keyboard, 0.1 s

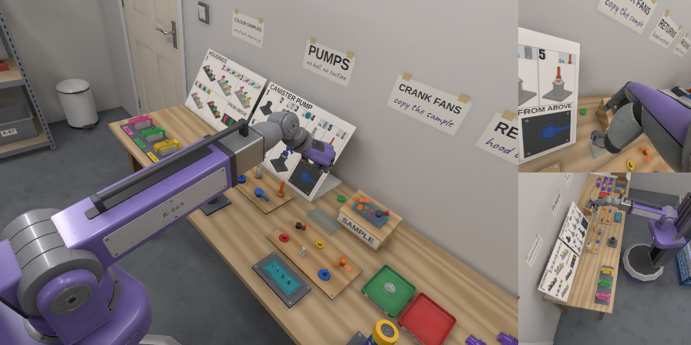R 238 553 738, 15 94 29, 99 -14 -6, 22, tips 15 19 122, 16 76 123, 6 37 86, -8 31 78, -18 32 70. Base. Camera 745, 6 63 78, 100 -10 0

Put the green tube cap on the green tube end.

> d18 f11 w2 i3 e4 j1
